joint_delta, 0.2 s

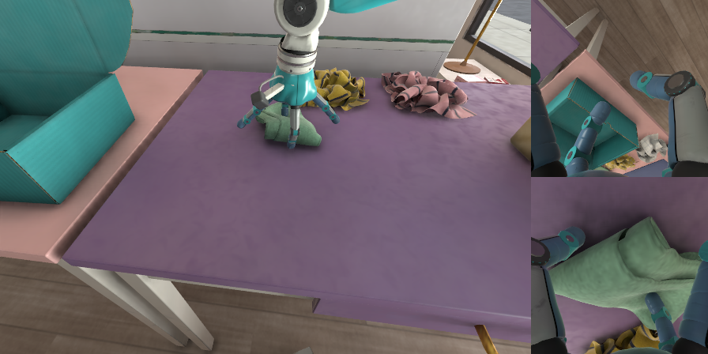R joints 68 39 -82 81 70 -68 73, 523 -194 826, 14 -3 -99, 96 -23 14, 79, tips 0 -46 123, 95 0 110, 0 46 123, -96 0 108. L joints 68 77 -38 144 111 -101 65, 267 266 1102, 1 1 -100, -94 33 -1, 30, tips 0 22 123, 95 0 110, 0 -21 123, -93 0 111. Torso joints 489. Base. Head -18 45. Camera 154 -25 1085, 67 -22 -71, -31 -95 0

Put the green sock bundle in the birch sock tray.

R496496499494496505499501t500500500i501500499m500500500r501500501 L500500500500500500500501i501500498m500500500r497500497 B500500500 E500499
